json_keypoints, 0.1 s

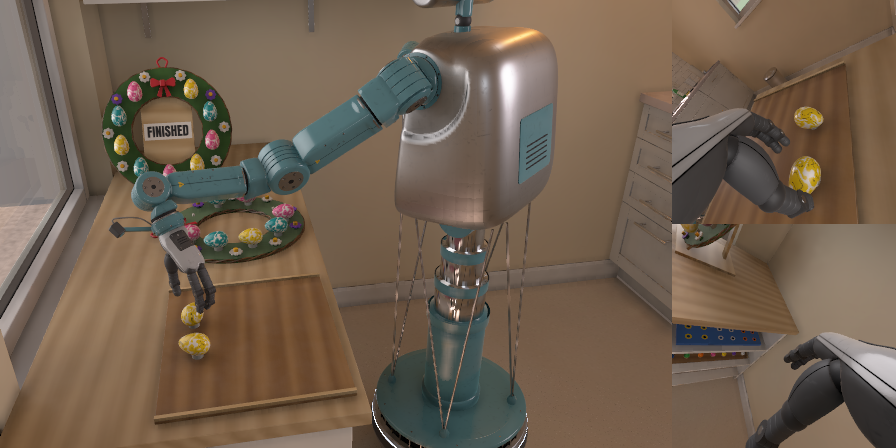R 442 -203 202, 0 0 -100, 100 0 0, 96, tips 15 -12 123, 21 106 124, 4 106 125. L 232 706 75, 0 0 -100, 100 0 0, 67, tips 15 -6 124, 24 -87 126, 7 -87 126. Base. Camera -621 1267 719, 58 -69 -44, -77 -64 -1
{"right": {"points": [442.2, -202.6, 321.6, 384.1, -202.7, 201.6, 500.1, -202.6, 201.6], "thumb": [15.0, -12.0, 123.1], "index": [21.2, 105.6, 124.2], "middle": [4.0, 106.3, 125.3]}, "left": {"points": [232.6, 705.9, 195.0, 275.5, 706.3, 74.9, 189.0, 705.8, 75.1], "thumb": [15.4, -5.9, 124.4], "index": [23.8, -87.3, 125.9], "middle": [6.7, -87.5, 125.7]}, "base": [0.0, 0.0, 0.000]}

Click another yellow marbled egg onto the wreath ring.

{"left": {"points": [232.5, 705.3, 192.4, 274.7, 705.5, 72.3, 189.8, 705.2, 72.5], "thumb": [15.4, -8.4, 124.4], "index": [23.8, -86.4, 125.9], "middle": [6.7, -85.6, 125.8]}}
